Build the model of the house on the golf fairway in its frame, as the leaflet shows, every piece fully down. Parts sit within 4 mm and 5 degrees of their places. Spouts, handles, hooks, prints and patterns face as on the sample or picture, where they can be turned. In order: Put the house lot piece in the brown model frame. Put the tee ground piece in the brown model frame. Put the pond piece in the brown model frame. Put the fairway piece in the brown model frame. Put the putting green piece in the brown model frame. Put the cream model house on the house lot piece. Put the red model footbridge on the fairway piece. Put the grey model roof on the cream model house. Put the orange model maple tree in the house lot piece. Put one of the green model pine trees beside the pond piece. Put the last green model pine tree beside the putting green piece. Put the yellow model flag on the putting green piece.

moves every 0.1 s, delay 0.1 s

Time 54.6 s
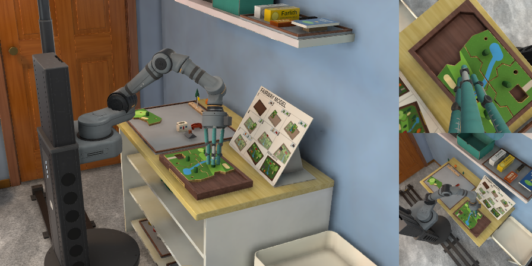C523 R515731721498591458412478457029e464643769

R498474510501496501505
R497479522503491503500
R495489534505485506500
R493496545507480507500
R490499552508477507500
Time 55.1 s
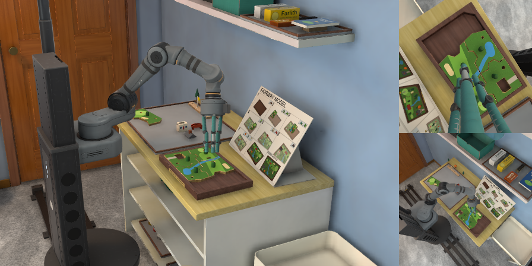C523 R513721732500593463423476441034e457635775

R488500554508475507500
R486501555508475507500
R485501554508475506500
R484500553508474505500
R482500552507474504500
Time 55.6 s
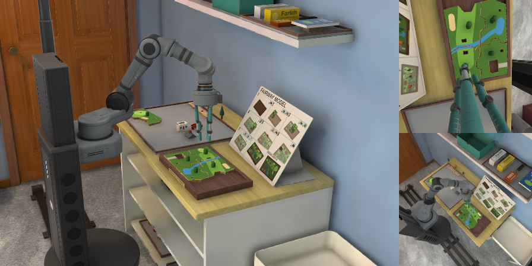C523 R506721759503597476457479412034e449630784

R481500552507474503500
R480500552507474502500
R478500551507474502500
R476500550507474501500
R475500550507473501500e474495514
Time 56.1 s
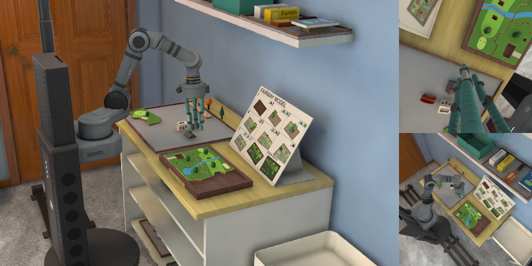C523 R495721787506599490507489401034e436626792

R473500549506473500500
R472500548506474499500
R471500547506474498500
R470500547506473497500
R467500547506473496500
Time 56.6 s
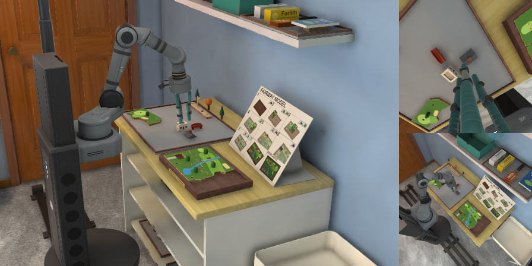C523 R480721814509599505554499416034e421623799

R466500546506474496500
R465499545505474495500
R464499545505474494500
R462500545505474493500
R461501543505474492500
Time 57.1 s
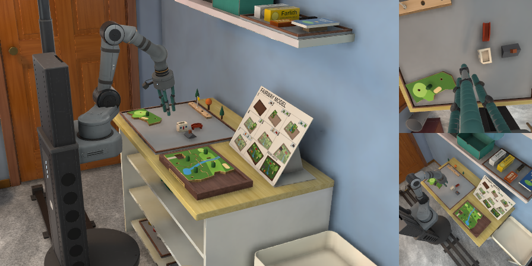C523 R461721839513597520588498453034e405621801

R459502542504475492500
R459503541504476492500
R463506536504479492500
R469508529504483493500e486501505
R479507519502488495500
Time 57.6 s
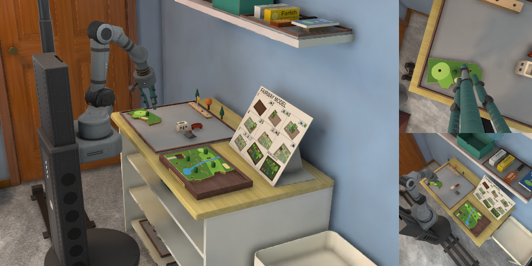C523 R439723861516593533599485497034e394620802

R489506510501493497500
R496504504
R499503501
hold
hold
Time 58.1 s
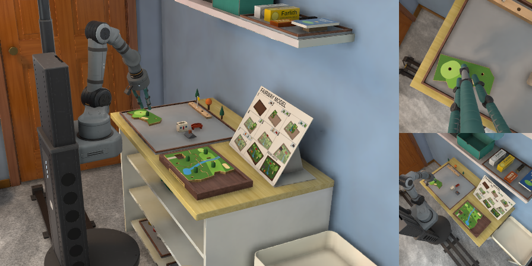C523 R432726867516591537597479508034e392621804

hold
R500501500
R501504500
R501509500501499501500
R501514500
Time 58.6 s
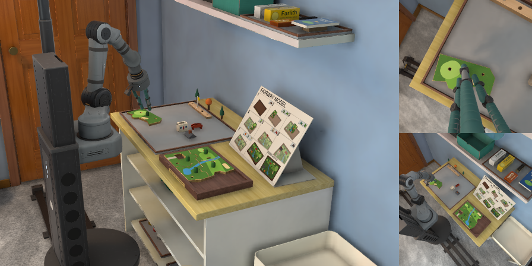C523 R433727867516591537598480508034e392621805

R500516500
R500515500e508502511
R500510500e503502509
R500506499
hold
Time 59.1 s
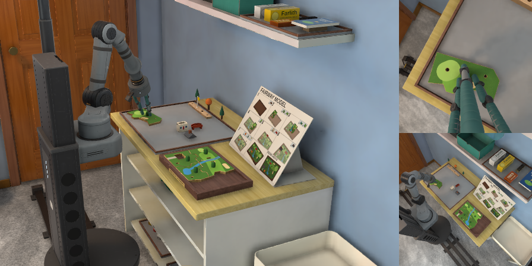C523 R433734867515591538598480509034e397622809

hold
hold
R500500500500500500478
hold
hold
hold
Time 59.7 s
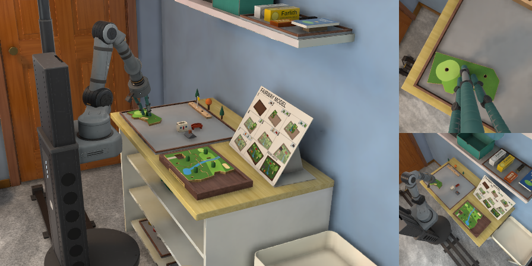C523 R433735867515591538598480509024e398622810

hold
hold
hold
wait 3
R500497500
R500494500
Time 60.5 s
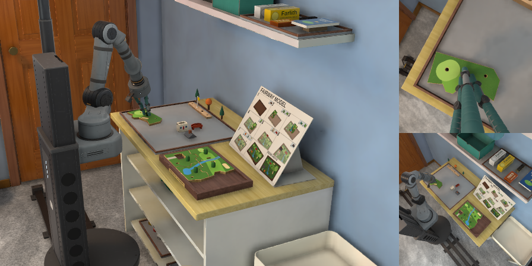C523 R433735867515591538598480509018e398622810

R503485497500501500500
R507477493500503500500
R518471482500506500500
R528470472500509500500
R536476463500512500500e492499484
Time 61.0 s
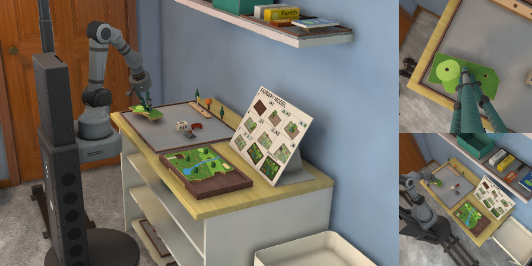C523 R437725863517591538598480505018e393621803

R540484458499514500500e496500492
R541493454499515500500e503500498
R542498453499515499500e509500500
R541500451499515499500e513500500
R539500450499515500500e517501499
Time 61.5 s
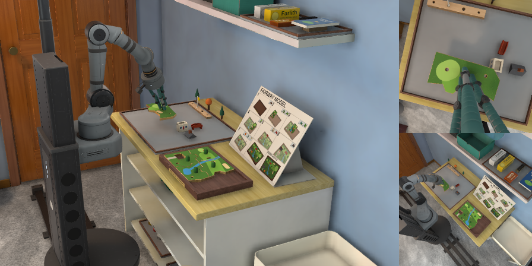C523 R458718841525591532596481480018e392620798

R538500449500516500500
R537501448499516500500
R535500448499516500500
R534500448499516499500
R532500448500516499500
